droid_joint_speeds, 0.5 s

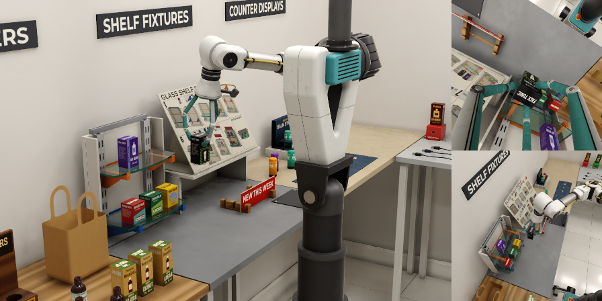R joints 69 53 -69 123 71 -95 -26, 551 -213 305, 20 1 -98, -3 100 0, 43, tips 0 -27 199, 24 14 199, -25 14 199. Torso joints 493. Base. Camera -739 1393 837, 57 -77 -27, -80 -59 -1

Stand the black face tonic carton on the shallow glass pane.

[0.23, -0.47, -0.03, -0.64, 0.02, -0.07, -0.22, 0.84, 0.000, 0.000, 0.000, 0.000, 0.000, 0.000, 0.000, 0.000, 0.000, 0.003, 0.000, 0.000, 0.000]
